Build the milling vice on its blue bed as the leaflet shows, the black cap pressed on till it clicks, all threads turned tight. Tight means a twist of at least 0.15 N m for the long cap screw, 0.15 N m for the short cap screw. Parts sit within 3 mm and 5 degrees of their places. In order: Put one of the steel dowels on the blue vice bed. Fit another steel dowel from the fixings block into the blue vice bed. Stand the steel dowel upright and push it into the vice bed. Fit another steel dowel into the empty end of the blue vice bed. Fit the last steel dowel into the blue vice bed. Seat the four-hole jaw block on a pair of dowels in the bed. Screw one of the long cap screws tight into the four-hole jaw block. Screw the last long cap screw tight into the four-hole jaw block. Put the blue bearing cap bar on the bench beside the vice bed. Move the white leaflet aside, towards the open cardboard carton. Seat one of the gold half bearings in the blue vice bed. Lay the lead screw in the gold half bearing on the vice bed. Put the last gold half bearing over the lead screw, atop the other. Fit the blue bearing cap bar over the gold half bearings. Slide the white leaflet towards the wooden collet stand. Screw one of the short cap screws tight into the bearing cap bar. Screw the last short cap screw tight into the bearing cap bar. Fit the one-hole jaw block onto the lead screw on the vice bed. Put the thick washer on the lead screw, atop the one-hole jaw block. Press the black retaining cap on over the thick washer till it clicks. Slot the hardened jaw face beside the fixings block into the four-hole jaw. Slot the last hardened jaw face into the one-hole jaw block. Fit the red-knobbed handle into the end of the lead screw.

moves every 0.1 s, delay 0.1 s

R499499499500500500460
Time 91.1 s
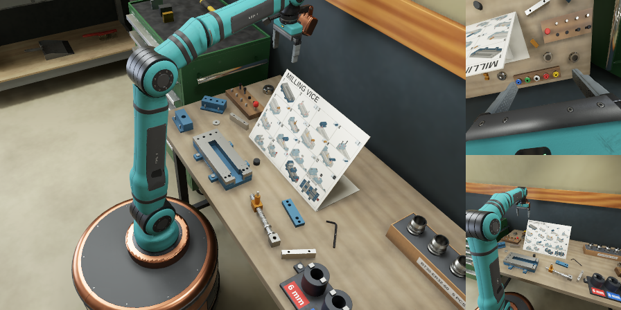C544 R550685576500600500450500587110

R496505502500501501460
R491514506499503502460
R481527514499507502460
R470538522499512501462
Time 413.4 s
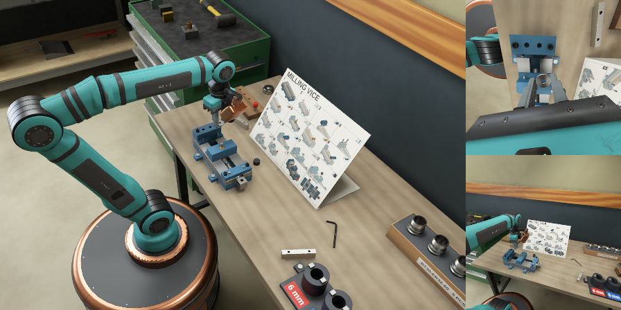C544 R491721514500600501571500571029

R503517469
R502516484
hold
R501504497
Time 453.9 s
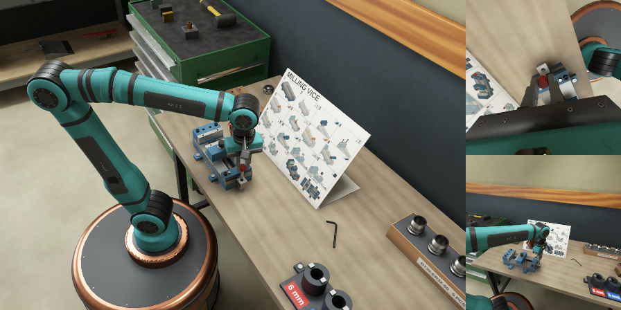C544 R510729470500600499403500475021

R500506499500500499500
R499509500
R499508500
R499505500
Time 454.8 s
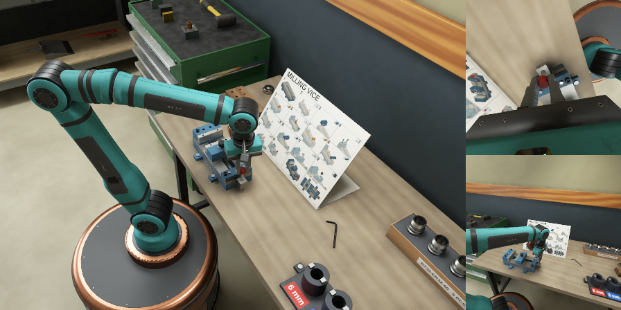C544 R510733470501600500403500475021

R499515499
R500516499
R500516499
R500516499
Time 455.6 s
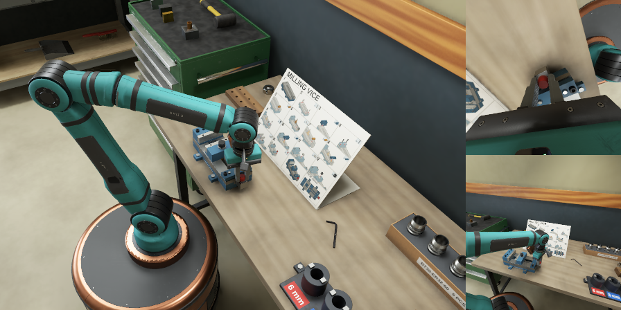C544 R510742470501600500403500475021

hold
R500500499500500500512
hold
R500499499
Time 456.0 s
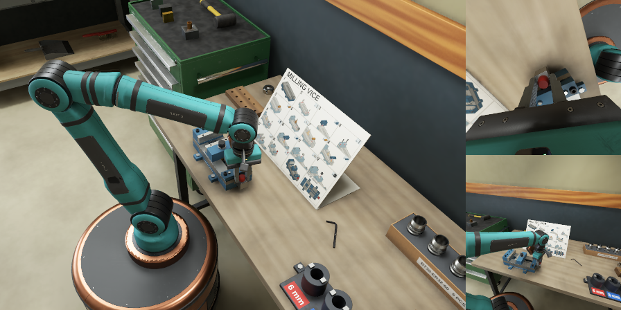C544 R510742470501600499403500475033

hold
hold
R499499500
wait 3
R499495500
R499490500500500500528
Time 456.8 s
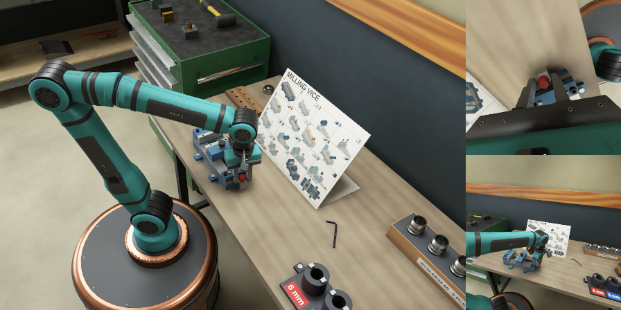C544 R510742470501600499403500475033

R499482499
R499475499
R500466499
R499458500
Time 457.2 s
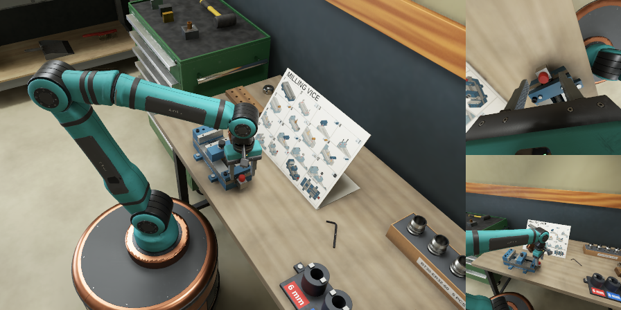C544 R510736470501600499403500475061

R500453500
R499452500
R499458499
R499467499
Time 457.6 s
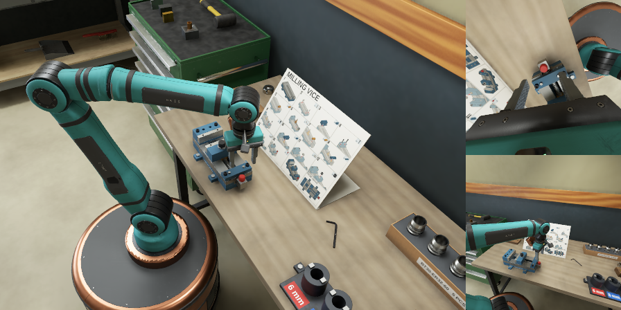C544 R510721470501600499403500475061

R499480499
hold
R499496500
hold
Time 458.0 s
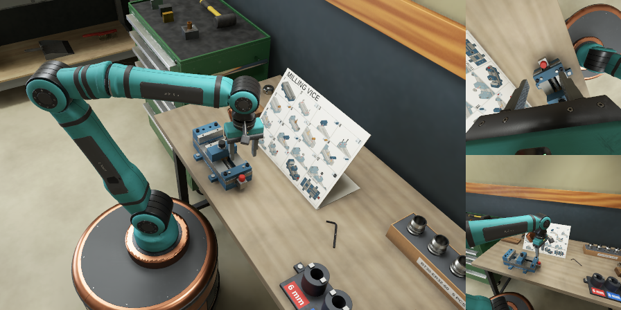C544 R510715470501600499403500475061

hold
hold
hold
hold
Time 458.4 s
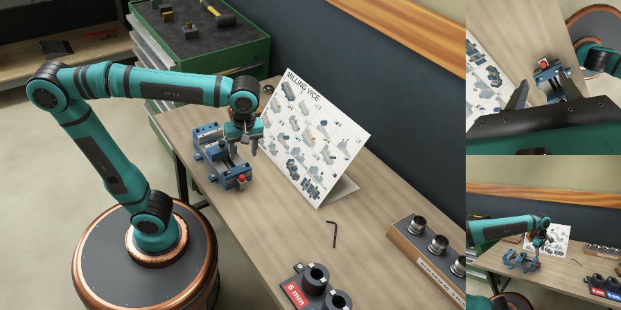C544 R510714470500600499403500475061

hold
hold
hold
hold
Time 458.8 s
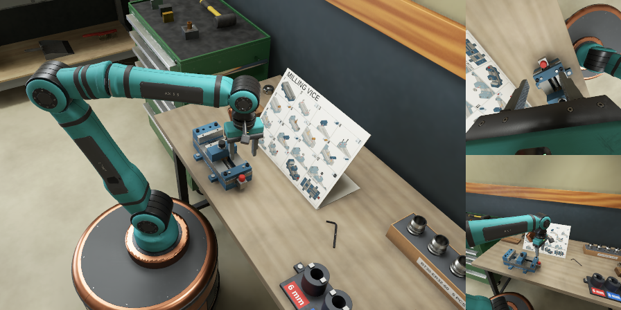C544 R510714470500600499403500475061

done
